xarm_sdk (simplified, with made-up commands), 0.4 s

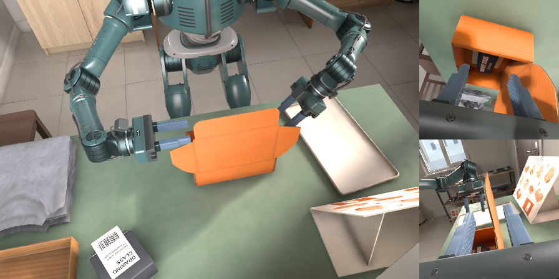R 558 -135 1005, 0 100 0, 100 0 -1, 40. L 470 159 885, 0 -63 -77, 100 1 -1, 55. Base. Camera 1078 -139 1617, -62 8 -78, 18 98 -5
right.set_servo_cartesian([558.4, -135.3, 1005.1, -95.2, -89.6, 5.2])
right.set_gripper_position(309)
left.set_servo_cartesian([470.4, 159.3, 885.1, -179.4, 39.3, 91.0])
left.set_gripper_position(426)
base.move(0.0, 0.0, 0.0)

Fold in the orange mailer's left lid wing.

right.set_servo_cartesian([558.4, -83.2, 1004.9, -89.0, -89.6, -1.1])
right.set_gripper_position(0)
left.set_servo_cartesian([531.2, 225.4, 903.8, -177.7, 63.9, 92.7])
base.move(-0.2, -0.1, 0.0)
